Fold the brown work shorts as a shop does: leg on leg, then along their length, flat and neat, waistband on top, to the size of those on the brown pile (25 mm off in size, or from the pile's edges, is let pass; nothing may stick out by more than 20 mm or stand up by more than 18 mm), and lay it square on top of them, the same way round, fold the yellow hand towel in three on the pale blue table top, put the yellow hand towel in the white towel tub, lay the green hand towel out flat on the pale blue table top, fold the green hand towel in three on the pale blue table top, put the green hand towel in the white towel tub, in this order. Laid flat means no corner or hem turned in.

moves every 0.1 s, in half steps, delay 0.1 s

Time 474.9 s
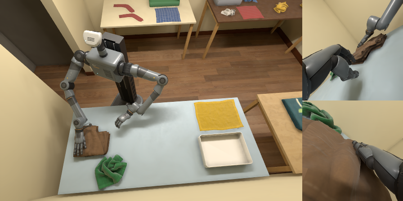C562 R351832313501593464504464407028t558603574i533642596m506653601r478646595e314769432 L426814357457579457556561556031t517477624i526429625m506429625r485429621e524745429

R496518499
R496510499i500500501
R498506501
hold
hold
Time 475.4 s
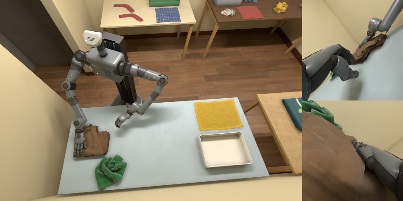C562 R350834313501593464504464407029t558603574i533644595m506653601r478646595e315771432 L426814357457579457556561556031t517477624i526429625m506429625r485429621e524745429

R498504500i500498502
R494504499t499500500
R490502500
R485504501i500499502
R484504500
R480504499502500500500
